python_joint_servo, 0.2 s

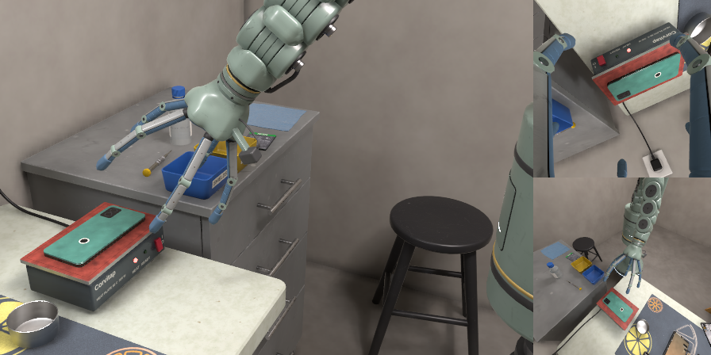R joints -42 16 9 22 101 -7 -97, 633 292 165, 60 8 -80, 77 20 60, 182, tips 0 -99 191, 96 -31 192, 59 81 191, -59 81 191, -95 -31 191. Torso joints 120. Camera 148 977 580, 37 -82 -45, -91 -42 1
arm.servo_j([-0.727, 0.275, 0.152, 0.390, 1.765, -0.130, -1.700])
arm.gripper.move(0.182)
arm.move_thumb(0.000, -0.099, 0.191)
arm.move_index(0.096, -0.031, 0.192)
arm.move_middle(0.059, 0.081, 0.191)
arm.move_ring(-0.059, 0.081, 0.191)
arm.move_little(-0.095, -0.031, 0.191)
torso.move(0.120)

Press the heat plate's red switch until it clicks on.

arm.servo_j([-0.774, 0.269, 0.192, 0.383, 1.828, -0.148, -1.809])
arm.move_thumb(0.000, -0.100, 0.192)
